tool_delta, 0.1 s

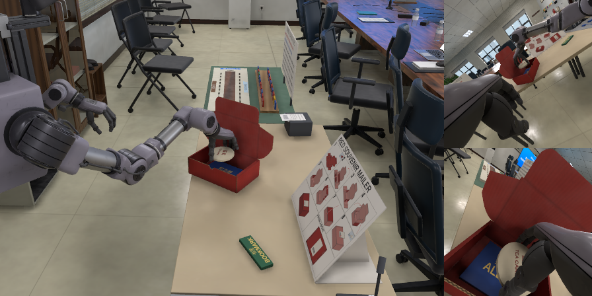R 1 776 1413, 5 100 7, 59 -9 80, 87, tips 16 -6 124, 25 94 125, 5 99 125, -15 94 121, -37 90 109. L -457 715 1473, 26 97 0, -97 26 -4, 32, tips 15 -23 125, 23 -70 125, 5 -70 125, -13 -71 122, -33 -71 109. Base. Camera 1664, 1 47 88, 100 -1 0

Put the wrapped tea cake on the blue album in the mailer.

R501504535504500500485t501522502i499488501m500493500r500496501l499501500 L500500500500500500501t500500500i500500501m500500500r500500500l500500500 B500500500
